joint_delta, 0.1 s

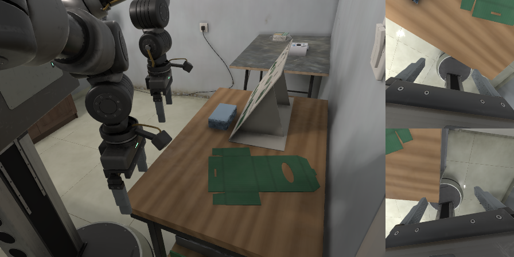R joints 111 23 -116 131 -65 3 14, 401 -168 155, 0 0 -100, 0 -100 0, 110. L joints 111 23 -115 131 -65 3 14, 402 170 157, 1 0 -100, 0 -100 0, 110. Torso joints 719. Camera 588 -536 536, -12 83 -54, 99 10 -7

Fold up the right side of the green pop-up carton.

R499502499499500499497500 L499498500498500501500500
